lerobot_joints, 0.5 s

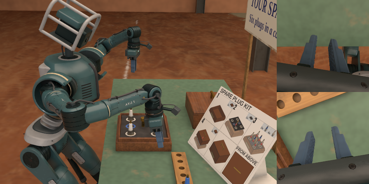R joints 100 54 -92 102 90 -86 40, 500 -251 136, 20 4 -98, 13 -99 -1, 31. L joints 92 101 -58 132 114 -115 37, 234 391 210, 0 0 -100, 1 -100 0, 22. Torso joints 300. Base. Camera 698 -1513 841, -21 91 -36, 97 23 1
{"right_j1.pos": 100.4, "right_j2.pos": 54.0, "right_j3.pos": -91.9, "right_j4.pos": 101.9, "right_j5.pos": 90.4, "right_j6.pos": -85.8, "right_j7.pos": 40.5, "right_grip.pos": 28, "left_j1.pos": 91.8, "left_j2.pos": 100.7, "left_j3.pos": -57.5, "left_j4.pos": 132.3, "left_j5.pos": 114.3, "left_j6.pos": -115.2, "left_j7.pos": 37.3, "left_grip.pos": 20, "t1.pos": 300.3, "forward.pos": 0.0, "left.pos": 0.0, "turn_left.pos": 0.0}

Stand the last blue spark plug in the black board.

{"right_j1.pos": 97.5, "right_j2.pos": 50.3, "right_j3.pos": -91.5, "right_j4.pos": 72.3, "right_j5.pos": 91.4, "right_j6.pos": -83.7, "right_j7.pos": 9.2, "right_grip.pos": 28, "left_j1.pos": 91.9, "left_j2.pos": 100.5, "left_j3.pos": -57.3, "left_j4.pos": 132.1, "left_j5.pos": 114.5, "left_j6.pos": -115.5, "left_j7.pos": 37.4, "left_grip.pos": 20, "t1.pos": 298.5, "forward.pos": 0.0, "left.pos": 0.1, "turn_left.pos": 0.0}
